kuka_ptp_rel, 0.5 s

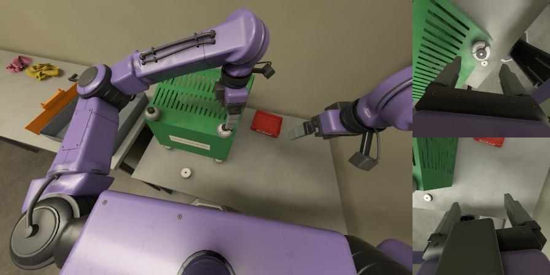R joints 117 82 94 138 -38 -117 87, 372 -254 399, 29 5 -95, 18 -98 0, 91. L joints 98 17 107 99 -27 -137 -118, 409 -11 400, 0 0 -100, -96 -27 0, 78. Torso joints 740. Base. Head 9 60. Camera 116 11 740, 50 8 -86, 16 -99 0

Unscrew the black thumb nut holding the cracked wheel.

R: PTP_REL {A1 -0.07, A2 0.00, A3 -0.04, A4 0.05, A5 -0.13, A6 0.09, A7 -0.03}
L: PTP_REL {A1 -6.34, A2 0.61, A3 -0.07, A4 3.16, A5 -6.97, A6 1.81, A7 -0.71}
L: GRIP(49.9)
